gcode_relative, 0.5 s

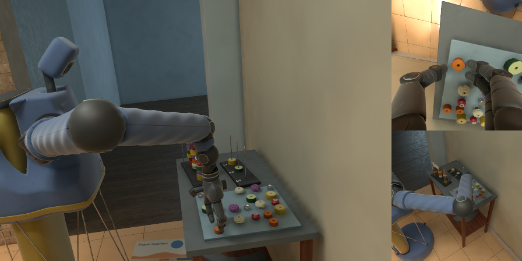R 658 -367 61, 6 0 -100, -15 99 -1, 40, tips 0 -32 177, 15 31 178, -15 30 178. Base. Camera 556 -1370 736, 5 95 -31, 99 -8 -9

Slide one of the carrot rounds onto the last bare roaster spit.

G91 G1 X0.1 Y0.0 Z-22.5 A0.0 B0.0 C0.0 S11.1
M100 (thumb) 0.0 11.1 -2.4
M100 (index) 0.0 -8.1 -1.5
M100 (middle) 0.0 -8.4 -1.5
